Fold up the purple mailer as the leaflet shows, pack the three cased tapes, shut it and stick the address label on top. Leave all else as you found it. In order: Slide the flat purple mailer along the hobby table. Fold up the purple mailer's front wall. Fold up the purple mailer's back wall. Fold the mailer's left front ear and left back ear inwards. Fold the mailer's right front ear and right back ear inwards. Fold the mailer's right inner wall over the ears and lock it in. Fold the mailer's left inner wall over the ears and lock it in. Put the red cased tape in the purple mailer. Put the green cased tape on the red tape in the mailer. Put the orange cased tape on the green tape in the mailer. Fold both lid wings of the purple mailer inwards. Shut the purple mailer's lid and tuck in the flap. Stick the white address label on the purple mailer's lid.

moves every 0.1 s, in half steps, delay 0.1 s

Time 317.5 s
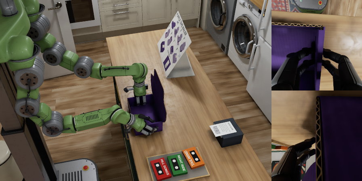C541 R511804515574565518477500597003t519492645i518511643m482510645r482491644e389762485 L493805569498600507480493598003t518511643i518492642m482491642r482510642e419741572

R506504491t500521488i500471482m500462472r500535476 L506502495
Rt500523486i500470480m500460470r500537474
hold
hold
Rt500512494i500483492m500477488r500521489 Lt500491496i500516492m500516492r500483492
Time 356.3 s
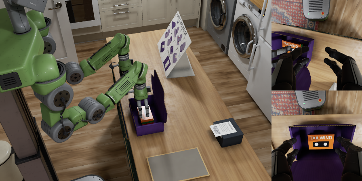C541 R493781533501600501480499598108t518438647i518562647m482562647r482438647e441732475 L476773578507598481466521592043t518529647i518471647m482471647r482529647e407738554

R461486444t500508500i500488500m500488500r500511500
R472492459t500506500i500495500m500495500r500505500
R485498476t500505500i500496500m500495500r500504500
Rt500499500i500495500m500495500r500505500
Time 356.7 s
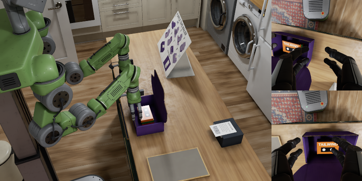C541 R486777523501600501480499598086t518448647i518550647m482551647r482449647e433731466 L476773578507598481466521592043t518529647i518471647m482471647r482529647e407738554

Rt500508500i500477498m500477498r500522498
R499502496t500501500i500499500m500499500r500502500
Rt500506500i500496500m500496500r500505500 B500500499
Rt500499500i500511501m500511501r500490501 B500499490
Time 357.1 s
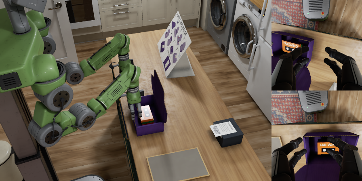C541 R486777523500600500480500598071t518453647i518540646m482540646r482459646e432731465 L476773578507598481466521592043t518529647i518471647m482471647r482529647e407738554

Rm500507500r500494500 B500498476
Ri500506500 B500497468
B500498474
hold
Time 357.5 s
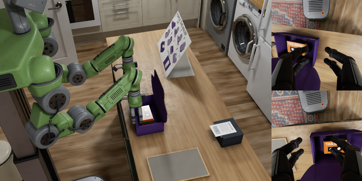C541 R488777513500600500488500599079t518452647i518548647m482548647r482452647e431731460 L483773569505598480473520594043t518529647i518471647m482471647r482529647e412738551

hold
hold
hold
hold
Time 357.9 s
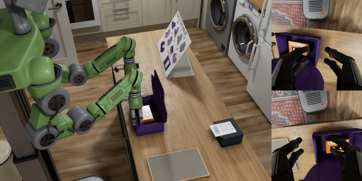C541 R488777514500600500488500599079t518452647i518548647m482548647r482452647e431731460 L483773570505598480473521594043t518529647i518471647m482471647r482529647e413738551

hold
R514500485506494498500t500501500i500499500m500499500r500501500 L510500500503504488500
R530500477509486496500t500505500i500493500m500493500r500507500e508498511 L522500509506510475500e490532513
R552502469515476494500t500516499i500477498m500477498r500523498 L530502517510516467500
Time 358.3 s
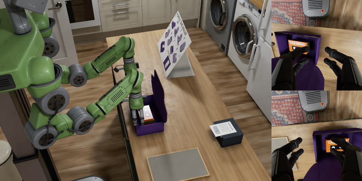C541 R491777512502600504483497599076t518454647i518546647m482546647r482454647e431732459 L485773571514597482479521595043t518529647i518471647m482471647r482529647e412741551

R565500463520470493500t500504500i500497500m500496500r500503500 L536502521513518460500
R570498460521466492500t500504500i500495500m500495500r500505500e520504507 L538502521512518456500e477542510
R569498458522464489500t500498500i500505500m500505500r500495500 L541502522512520456500
R561496464520464487500t500499500i500502500m500503500r500498500 L538500521513522458500
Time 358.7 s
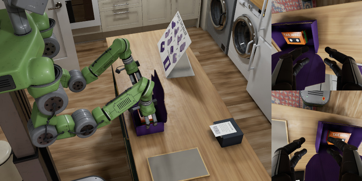C541 R504776505504598518462485591060t518461647i518537647m482537646r482463647e435733457 L493773575537592485496517598043t518529647i518471647m482471647r482529647e409748551

R553494468522464486500t500501500i500501500m500501500r500499500 L538498521513524458500
R544492475521464484500 L536496521511530462500
R536490478521464484500t500503500i500497500m500497500r500502500 L534492519510534467500
R531490482519464486500t500504500i500494500m500494500r500506500 L530486517509540476500
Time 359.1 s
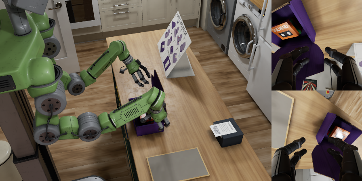C541 R516774500506594535437477574060t518462647i518538647m482538646r482462646e440736454 L502772580558579483520507598043t518529647i518471647m482471647r482529647e406754552

R527490482518464484500t500511498i500483497m500484497r500517497 L524484515510544483500
R522490486520462483500t500502500i500497500m500497500r500503500 L520482513509546488500
R519488488520462483500t500509498i500488498m500488498r500512498 L516480508509546496500
R516486491520464483500t500497501i500506502m500505502r500494502 L511476504508546501500
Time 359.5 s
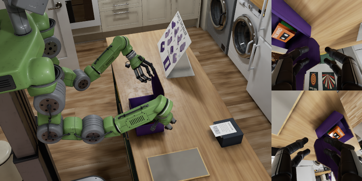C541 R522771498504586551414477546043t518469646i518528646m482529645r482472646e446737451 L508768584558574466555496583043t518529647i518471647m482471647r482529647e415751560

R511486492520464483500t500499501i500504501m500503501r500497501 L508474501509546506500
R510486493518464481500r500494501 L506476501510546510500
R510486493517464482500t500501500i500501500m500501500r500499500 L506474501511548512500
R511486494518464484500 L504474499511546512500
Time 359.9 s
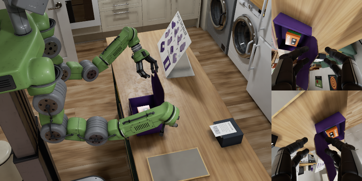C541 R524767497501578562404484521047t518468647i518531647m482531646r482469647e449737449 L509763585541579455578495562043t518529647i518471647m482471647r482529647e424744567

R511486494520464483500t500502500i500498500m500498500r500502500 L504474499510546510500
R511488494518466484500t500505499i500492499m500492499r500508499 L504476499510546510500
R509492498516470485500t500502500i500498500m500498500r500502500e516496511 L505480496510542510500i500501500m500501500r500499500e544418532
R503504508512478489500t500505499i500493499m500494499r500507499 L503498488509528508500t500496499i500507499m500507499r500493499e528442521
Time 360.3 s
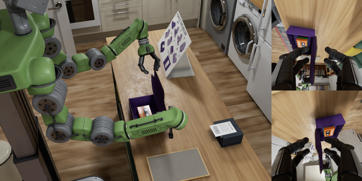C541 R526764498491569572400496491038t518473646i518527646m482526646r482473646e457735447 L510757585516585450596499528043t518529647i518471647m482471647r482529647e438725572

R501512514508486494500t500499500i500501500m500502500r500499500 L500514483505516504500t500499500i500501500m500501500r500499500e514476515
R497512510503494498500 L496516485t500494499i500508498m500508498r500492498
Rt500498501m500503501 Lt500501500i500498500m500498500r500502500
L498502497501500502500
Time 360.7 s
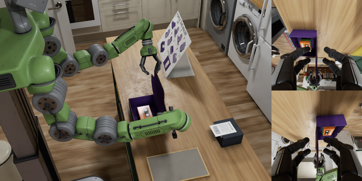C541 R526766500488567574401500485038t518472646i518527646m482527646r482473646e458735447 L511759583511587451598500521033t518525646i518476646m482476646r482524646e439722571

Lt500503501i500496501m500496501r500504501
R500502497
hold
L496500495
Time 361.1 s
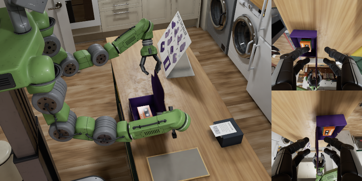C541 R526766500488567574401499485039t518472647i518527646m482529647r482473646e458735447 L511760583510587451598500521040t518528647i518473646m482472646r482528646e440722571

R498506501t500503499i500498500m500496499r500502500 L497506492t500497499i500503499m500503499r500497499
R497514510t500509498i500488498m500487497r500511498 L499516488t500491498i500512497m500512497r500488497
R496520518t500504500i500497500m500496500r500503500 L498524484t500499500i500501500m500501500r500499500e496506515
R497520520t500509498i500487497m500487497r500513497 L500524483t500490498i500513497m500513497r500487497e495502514
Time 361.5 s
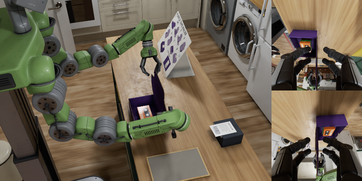C541 R526768502488567574401499485028t518477646i518522645m482522645r482478645e458736448 L511762582510587451598500521028t518523646i518479645m482478645r482522645e440723571

R496520518t500500501i500501501m500501501r500499501 L500524483t500500501i500498502m500499502r500501502e498504514
R495518516t500504499i500493499m500493499r500507499 L500524483t500495499i500507499m500507499r500493499e498506514
R498514511t500511497i500484495m500485495r500515495 L500518487t500488496i500517494m500517494r500483494
R499508506t500501500i500499500m500499500r500501500 L498510491t500500501i500501500m500501500r500499500
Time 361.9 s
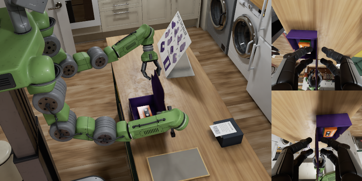C541 R525771507488567574401499485019t518481645i518517645m482516645r482483645e457738449 L511767579510587451598500521020t518519645i518483645m482483645r482517645e439725569

R498504501t500508497i500489496m500489496r500511496 L498504494t500492498i500511496m500511496r500489496
Rt500494503i500510504m500511504r500490504 Lt500506503i500489505m500489505r500511505
Rm500509503 Li500492503m500491503r500509503
Rt500496503i500508504m500508504r500492504 Lt500505502i500493503m500493503r500507503
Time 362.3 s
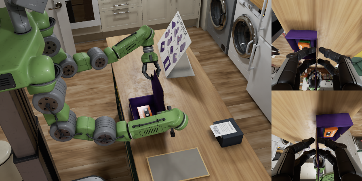C541 R525772507488567574401499485015t518483646i518514645m482515645r482485645e457739450 L511768579510587451598500521016t518517646i518485646m482485646r482515646e439726569

Rt500502500i500497500m500496500r500503500 Lt500500501i500499501m500499501
Rt500502500i500498500m500499500r500501500 Lt500498500i500502500m500502500r500498500
Rt500502499i500497499m500497499r500503499 Lt500497499i500504499m500504499r500496499
Rt500511496i500485494m500486494r500514494 Lt500487495i500518493m500518493r500481493
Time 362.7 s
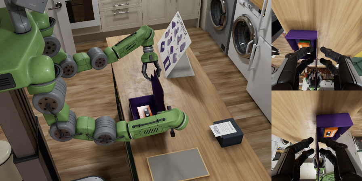C541 R525772507488567574401499485014t518484646i518514646m482515646r482485646e457739450 L511768579510587451598500521016t518517647i518484646m482484646r482516646e439726569

Rt500502500i500499500m500499500r500501500 Lt500499500i500501500m500501500r500499500
Rt500505499i500493498m500493498r500507498 Lt500490496i500514494m500514494r500486494
Rt500496502i500507503m500506503r500495503 Lt500490495i500515492m500516492r500484492
Rt500499501i500502502m500502502r500498502 Lt500489496i500516493m500516493r500484493
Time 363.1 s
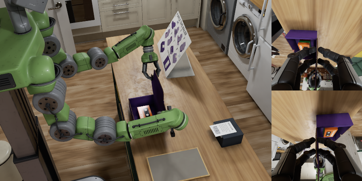C541 R525772507488567574401499485002t518490645i518508644m482509644r482491644e457739450 L511768579510587451598500521000t518509644i518493643m482493643r482508644e439726569

Rt500502499i500497499m500497499r500503499 Lt500482491i500525485m500526484r500473484
Rt500515493i500478489m500478489r500521489 Lt500477486i500532478m500533477r500466477
Rt500500501i500501501m500500501r500500501 Lt500478486i500531478r500468477
Rt500504499i500493498m500493498r500507498 Lt500480488i500529481m500530480r500470480
